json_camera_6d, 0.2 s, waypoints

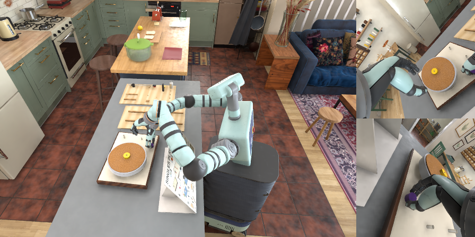R -166 162 1343, -2 73 68, -45 61 -66, 20, tips 13 22 105, 21 55 105, 6 55 105. L -175 72 1055, -1 73 68, 99 9 -9, 43, tips 12 -12 104, 20 -67 105, 6 -67 105. Base. Camera 1089, 1 -74 -68
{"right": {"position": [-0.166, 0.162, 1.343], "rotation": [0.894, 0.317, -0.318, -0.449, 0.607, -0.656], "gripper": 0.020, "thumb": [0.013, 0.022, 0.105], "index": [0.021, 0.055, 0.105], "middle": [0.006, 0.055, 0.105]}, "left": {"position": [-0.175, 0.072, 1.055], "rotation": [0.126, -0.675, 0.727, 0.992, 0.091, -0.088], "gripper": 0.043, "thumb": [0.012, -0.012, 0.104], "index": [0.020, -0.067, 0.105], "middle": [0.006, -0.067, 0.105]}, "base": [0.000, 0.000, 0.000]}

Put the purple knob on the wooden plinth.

{"right": {"position": [-0.166, 0.162, 1.343], "rotation": [0.893, 0.318, -0.318, -0.449, 0.607, -0.656], "gripper": 0.006, "thumb": [0.014, 0.025, 0.104], "index": [0.020, 0.052, 0.105], "middle": [0.006, 0.054, 0.105]}, "left": {"position": [-0.175, 0.072, 1.055], "rotation": [0.126, -0.674, 0.728, 0.992, 0.091, -0.088], "gripper": 0.043, "thumb": [0.012, -0.012, 0.104], "index": [0.020, -0.067, 0.105], "middle": [0.006, -0.067, 0.105]}, "base": [0.000, 0.000, 0.000]}
